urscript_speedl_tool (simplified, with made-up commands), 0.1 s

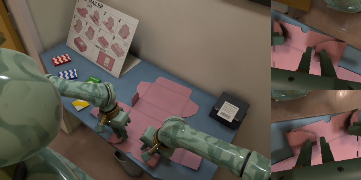R 66 722 359, -32 93 19, -80 -37 47, 20. L -27 721 414, 31 93 -20, -80 37 47, 20. Base. Camera 761, 2 74 67, 100 -3 0

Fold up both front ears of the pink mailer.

right: speedl(in_tool([0.000, -0.010, 0.039, -0.16, 0.01, 0.00]), a=5)
right: rq_move(210)
left: speedl(in_tool([0.001, 0.008, 0.038, 0.20, -0.01, -0.04]), a=5)
left: rq_move(208)
set_base([0.000, 0.000, 0.00])
